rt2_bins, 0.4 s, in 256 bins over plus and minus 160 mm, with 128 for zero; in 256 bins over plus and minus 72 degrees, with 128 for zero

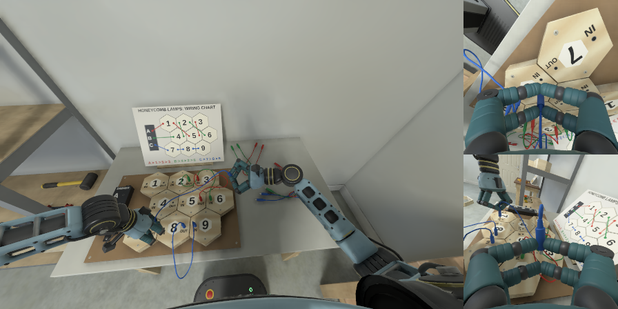R 454 -22 185, 23 94 -25, 95 -16 27, 5, tips 19 -10 108, 19 11 108, -19 5 106, -19 -5 106. L 326 247 97, 15 -16 -98, 70 71 0, 0, tips 19 5 109, 19 -5 110, -19 -9 108, -19 9 109. Base. Head -5 48. Camera 131 -6 670, 67 -6 -74, -9 -100 0

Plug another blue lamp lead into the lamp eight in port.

0 128 128 128 128 128 128 255 128 128 128 128 128 128 128 128 128 128 128 128 129 127 114 126 125 128 255 128 128 128 128 128 128 128 128 128 128 128 128 128 128 128 128 128
